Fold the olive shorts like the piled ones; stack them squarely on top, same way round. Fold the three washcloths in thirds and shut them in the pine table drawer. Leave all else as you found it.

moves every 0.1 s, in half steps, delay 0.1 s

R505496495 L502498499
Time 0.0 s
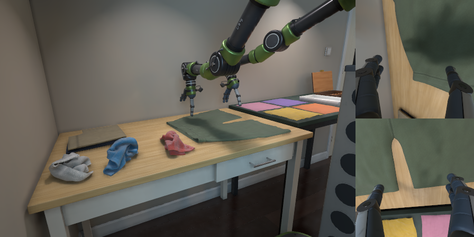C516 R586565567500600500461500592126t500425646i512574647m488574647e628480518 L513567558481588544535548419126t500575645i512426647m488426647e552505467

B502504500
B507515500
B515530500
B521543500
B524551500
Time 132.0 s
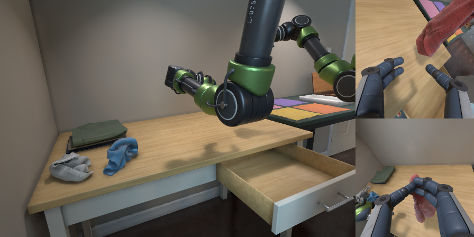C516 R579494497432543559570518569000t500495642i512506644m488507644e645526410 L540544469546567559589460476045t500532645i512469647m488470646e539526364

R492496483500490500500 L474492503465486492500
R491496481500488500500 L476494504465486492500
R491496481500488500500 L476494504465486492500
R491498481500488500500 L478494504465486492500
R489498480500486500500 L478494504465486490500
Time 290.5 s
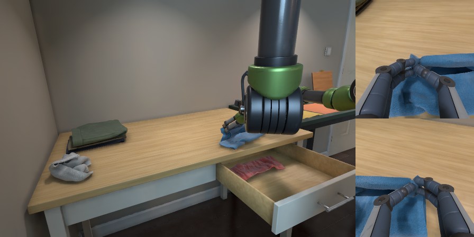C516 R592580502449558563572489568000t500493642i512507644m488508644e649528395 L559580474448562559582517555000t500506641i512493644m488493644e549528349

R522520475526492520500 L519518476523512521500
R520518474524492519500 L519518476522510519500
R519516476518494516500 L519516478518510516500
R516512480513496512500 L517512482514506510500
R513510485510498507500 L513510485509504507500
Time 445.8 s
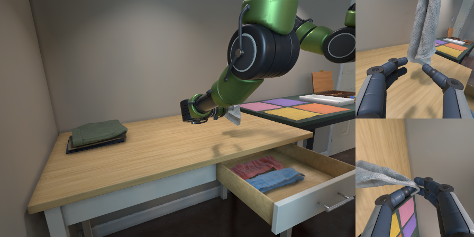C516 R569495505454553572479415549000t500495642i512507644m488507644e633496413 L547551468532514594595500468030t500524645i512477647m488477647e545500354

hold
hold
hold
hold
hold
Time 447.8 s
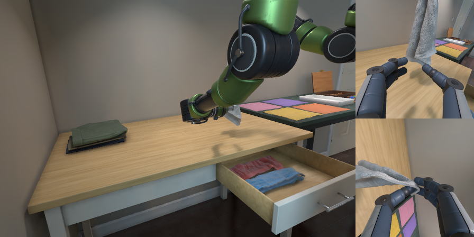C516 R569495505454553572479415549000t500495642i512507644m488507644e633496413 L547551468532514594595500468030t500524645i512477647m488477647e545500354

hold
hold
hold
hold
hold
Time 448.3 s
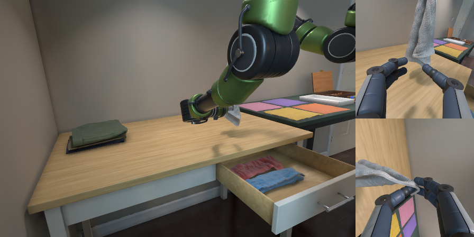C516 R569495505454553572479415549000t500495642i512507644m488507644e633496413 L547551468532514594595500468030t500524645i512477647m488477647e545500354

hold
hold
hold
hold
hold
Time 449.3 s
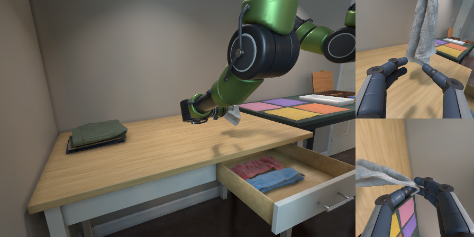C516 R569495505454553572479415549000t500495642i512507644m488507644e633496413 L547551468532514594595500468030t500524645i512477647m488477647e545500354

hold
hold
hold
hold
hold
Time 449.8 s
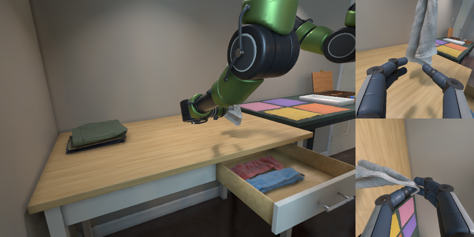C516 R569495505454553572479415549000t500495642i512507644m488507644e633496413 L547551468532514594595500468030t500524645i512477647m488477647e545500354

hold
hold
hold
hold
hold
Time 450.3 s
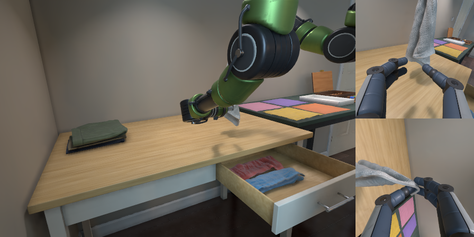C516 R569495505454553572479415549000t500495642i512507644m488507644e633496413 L547551468532514594595500468030t500524645i512477647m488477647e545500354

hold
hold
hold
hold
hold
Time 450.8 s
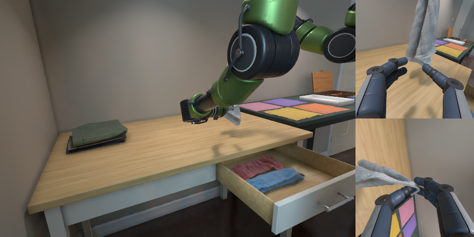C516 R569495505454553572479415549000t500495642i512507644m488507644e633496413 L547551468532514594595500468030t500524645i512477647m488477647e545500354

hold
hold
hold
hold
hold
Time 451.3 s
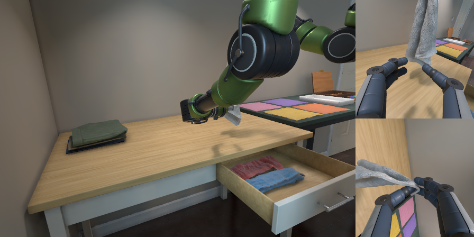C516 R569495505454553572479415549000t500495642i512507644m488507644e633496413 L547551468532514594595500468030t500524645i512477647m488477647e545500354

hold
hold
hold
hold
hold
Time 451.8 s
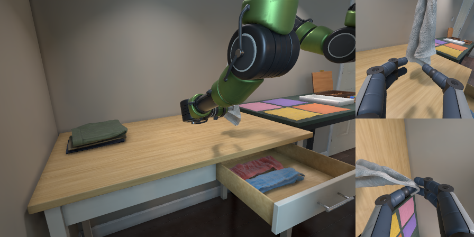C516 R569495505454553572479415549000t500495642i512507644m488507644e633496413 L547551468532514594595500468030t500524645i512477647m488477647e545500354

R501500498502502501500 L501498498500498500500
R499500498502506501500
R497500495500508500500 L501498498500496500500
R497498495500512500500 L501496498500496500500
R497496495500514500500 L501496498500494500500
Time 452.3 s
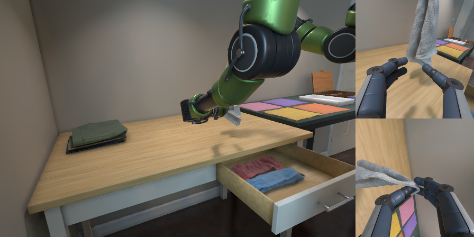C516 R568495504457552573481415549000t500495642i512507644m488507644e633496412 L547551468530514594595500470030t500524645i512477647m488477647e545500353

R497498495502516501500 L502496501502494501500
R495498495502518501500 L502498501502492501500
R495498495502518501500 L502496501502492501500
R495498495500522500500 L501496498500490500500
R493498494500524500500 L501494498500490500500
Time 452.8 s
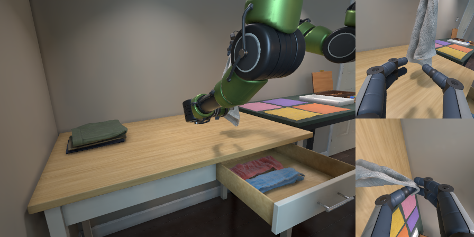C516 R568495504466552578487415551000t500495642i512507644m488507645e631495412 L547550469525514596597500474030t500524645i512477647m488477647e546500351

R491498493500526500500 L500496500500490500500
R491498495502526501500 L500496500502490501500
R491498495502528501500 L502496501502488501500
R491498495502530501500 L502494501502488501500
R491498493502530501500 L502494501502486501500
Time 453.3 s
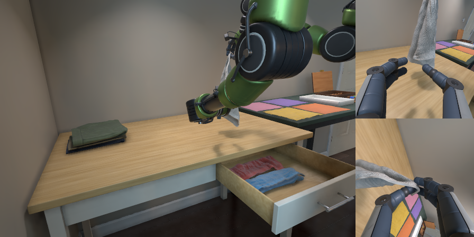C516 R566495504481551584497414552000t500495642i512507644m488507645e628495412 L547550469518513597598501481030t500524645i512477647m488477647e548500348

R491498493500532500500 L500494500500486500500
R491500493500532500500 L500494500501486498500
R491498493500532500500 L500494500501486498500
R490498493502532501500 L500496500502488501500
R491498493502532501500 L502494501502488501500
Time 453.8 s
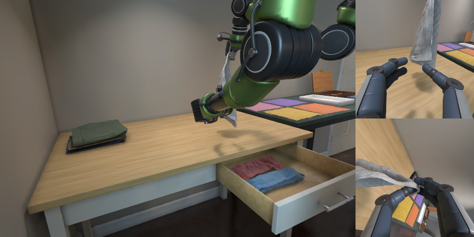C516 R564495503501551586509414551000t500495642i512507644m488508645e623493413 L546549470509513599600500491030t500524645i512477647m488477647e549500345

R490498493502532501500 L502494501502488501500
R491498495500532500500 L502494501502486501500
R491498495500532500500 L502496501502486501500
R491498495500532500500 L502496501502486501500
R491498495502530501500 L501494502500488500500
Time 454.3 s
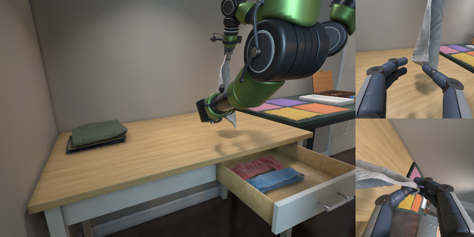C516 R563495502517551584518414548000t500495642i512507644m488508645e617490415 L546548470501512599600500499030t500524645i512477647m488477647e550500342

R491498495502528501500 L501494502500488500500
R493498496502528501500 L502494501500488500500
R495498496500526500500m500483492 L502496499502488501500
R495498496500524500500 L502496499502490501500
R495498495500522500500 L502496501502490501500
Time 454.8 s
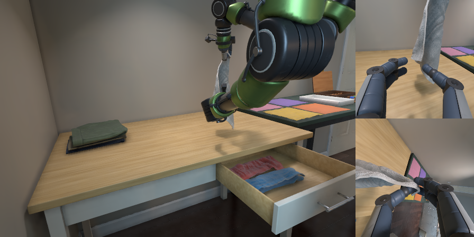C516 R561495502533550580527414543000t500495642i512506644m488508645e611487418 L546547470493511599600500507030t500524645i512477647m488477647e550500340

R495498496500520500500t500518490 L499496502502492501500
R497500497500520500500 L502496501500492500500
R497498497500518500500 L502496501500494500500
R499500498500516500500 L502496499500494500500
R499498498500512500500
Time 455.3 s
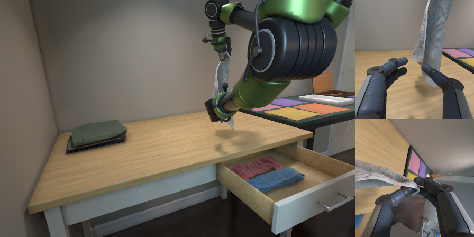C516 R560495501543550575532414539000t500495642i512506644m488508645e607484419 L546547471488511599599501512030t500524645i512477647m488477647e550500339

R499498498500508500500 L502498499500496500500
R499498498500506500500i500485493
hold
hold
R502498499502502501500
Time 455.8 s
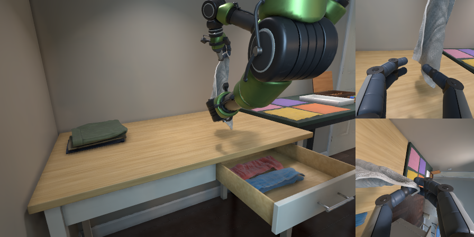C516 R560495501546550573533413538000t500495642i512506644m488508645e606483420 L546547471486511598599500514030t500524645i512477647m488477647e550500338

hold
hold
hold
hold
hold
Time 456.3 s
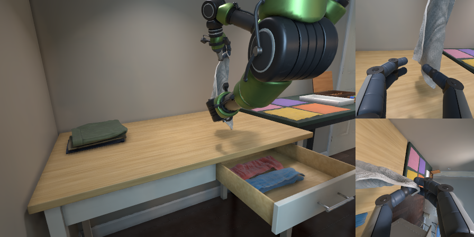C516 R560495501547549573533413537000t500495642i512506644m488508645e606483420 L546547471486511598599500514030t500524645i512477647m488477647e550500338

hold
hold
hold
hold
hold
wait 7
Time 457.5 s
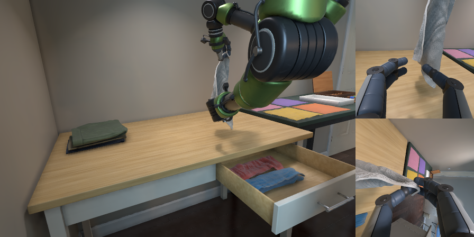C516 R560495501547549573533413537000t500495642i512506644m488508645e606483420 L546547471486511598599500514030t500524645i512477647m488477647e550500338

hold
hold
hold
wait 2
L501498502500498500500t500498499i500502499m500502499
L502496507498498499500t500490497i500508498m500507498
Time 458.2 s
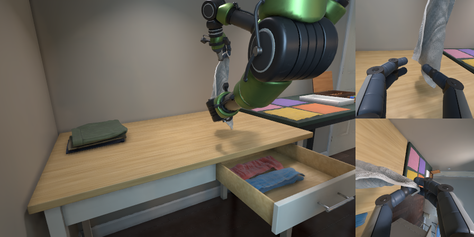C516 R560495501547549573533413537000t500495642i512506644m488508645e606483420 L546547471486511598599500514030t500524645i512477647m488477647e550500338

L504496516494496498500t500498500i500502500m500502500
L506496522490496497500t500491497i500508498m500507498
L506496531486494498500t500502502i500499501m500500501
L506496537484492498500t500496499i500504499m500503499
L505496543484492498500t500504502i500498501m500497501
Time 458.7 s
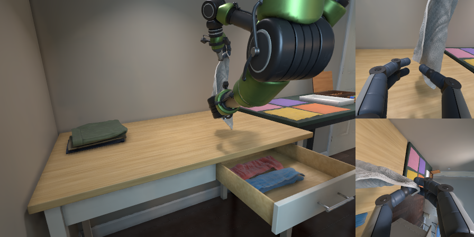C516 R560495501547549573533413537000t500495642i512506644m488508645e606483420 L546547475484517597599500517018t500518644i512483646m488482645e549500341

L502498544484492498500t500502501i500498501m500499501
L502502544486494498500
L500502544
L498506543
L498504543
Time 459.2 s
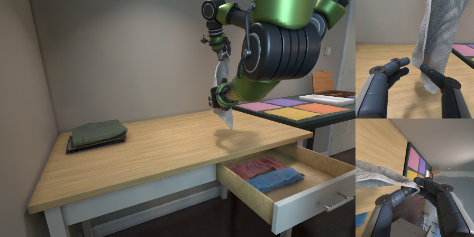C516 R560495501547549573533413537000t500495642i512506644m488508645e606483420 L546547483479525595598501521021t500520645i512481647m488481646e548500348

L497506539
L497506532
L497504524
L497504518
hold
